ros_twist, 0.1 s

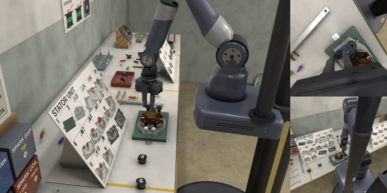R 376 -13 863, 0 0 -100, -95 31 0, 25. Base. Camera 148 1086 1483, 19 -87 -46, -97 -22 2

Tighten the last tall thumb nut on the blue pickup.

twist: {linear: {x: 0.004, y: -0.002, z: -0.002}, angular: {x: 0.00, y: 0.00, z: -0.53}}
gripper: {position: 0.016}
cmd_vel: {linear: {x: 0.000, y: 0.000}, angular: {z: 0.00}}
